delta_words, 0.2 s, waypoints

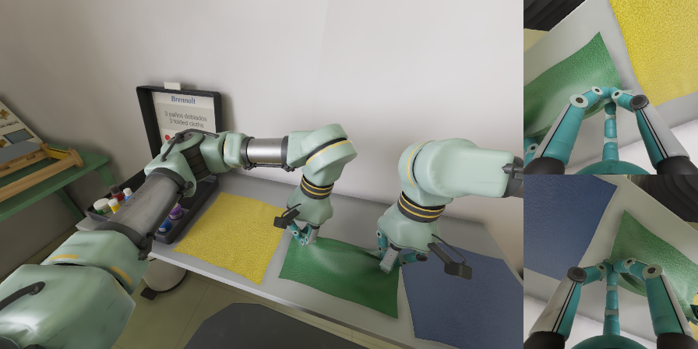R 275 401 235, 8 100 -3, -94 8 33, 3, tips 0 -6 147, 11 7 144, -7 7 146. L 93 405 303, -7 100 3, -94 -7 33, 1, tips 0 3 148, 5 -6 148, -13 -8 145. Base. Head 20 36. Camera 476, 0 59 81, 100 0 0

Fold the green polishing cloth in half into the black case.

R right 1 up 35 tipaway 0 close 3t500506497i499500500m506493496 L left 1 up 38 cw 1 tipleft 1 close 1t500488494i487511491m507504496 B500500500
